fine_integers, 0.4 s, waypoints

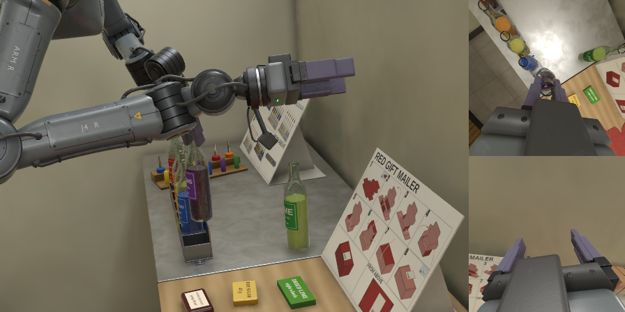R 459 -366 544, 99 -14 3, -14 -87 47, 94. L 254 179 307, 23 25 -94, 73 -69 0, 25. Base. Camera 128 -1399 788, 13 94 -32, 98 -17 -9
45940,-36559,54420,18922,3361,18926,9400,25448,17881,30715,-27194,-11701,-4818,2525,0,0,0

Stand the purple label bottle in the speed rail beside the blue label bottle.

45948,-36524,54412,18927,3362,18931,9400,23054,17100,29763,-27068,-11927,-4795,0,4,0,0
